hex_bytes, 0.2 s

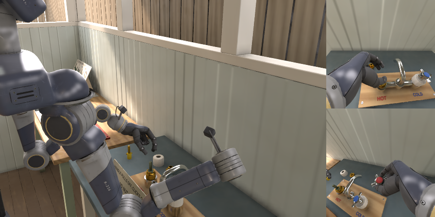R 158 519 823, -42 70 57, 80 0 59, 12, tips 15 27 124, 15 64 125, 6 45 62, -10 43 55, -22 42 51. L -57 567 1045, 44 76 -48, -74 0 -68, 28, tips 15 -26 124, 24 -68 126, 6 -69 126, -10 -40 66, -21 -39 59. Base. Camera 740, 0 35 94, 100 0 0

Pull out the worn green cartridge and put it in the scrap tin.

800800800800800800FF58008008008008008008008008008008008008008008007578379067FC8317F9B4B800800800800800800800800800800800800800800800800800800
